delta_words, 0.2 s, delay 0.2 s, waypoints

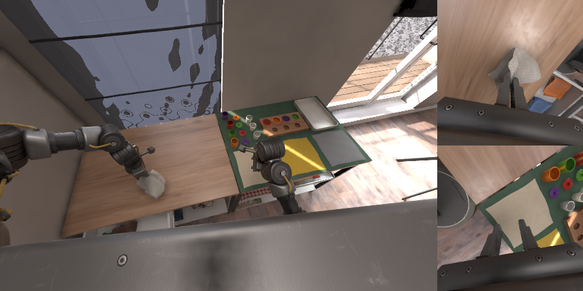R 164 656 325, -6 97 24, 9 -23 97, 33. L -354 717 296, 0 100 1, 50 0 -86, 5. Base. Head -6 57. Camera 1588, 0 84 54, 100 0 0

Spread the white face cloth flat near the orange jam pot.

R down 1 tipaway 0 L right 5 up 45 away 5 cw 11 close 5 B500500500
